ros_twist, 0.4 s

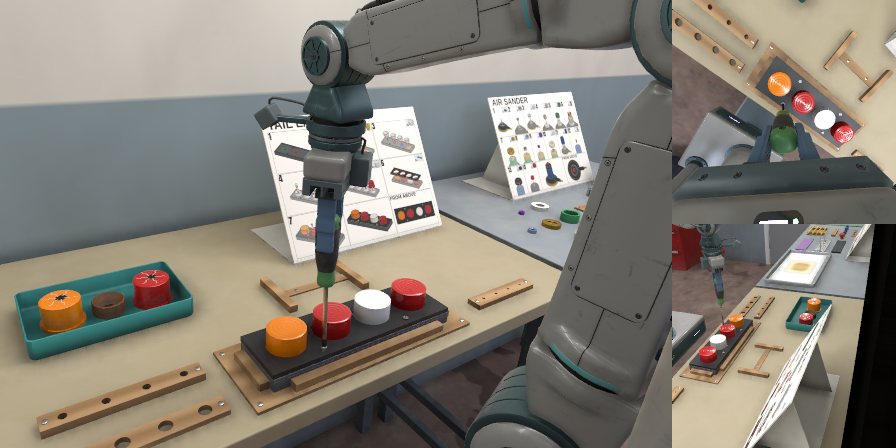R 372 35 1074, 2 -1 -100, 67 -74 2, 31. Base. Camera -117 388 1351, 74 -55 -40, -57 -82 6

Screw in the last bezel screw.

twist: {linear: {x: 0.000, y: -0.005, z: 0.000}, angular: {x: 0.01, y: 0.00, z: -2.20}}
gripper: {position: 0.021}
cmd_vel: {linear: {x: 0.000, y: 0.000}, angular: {z: 0.000}}
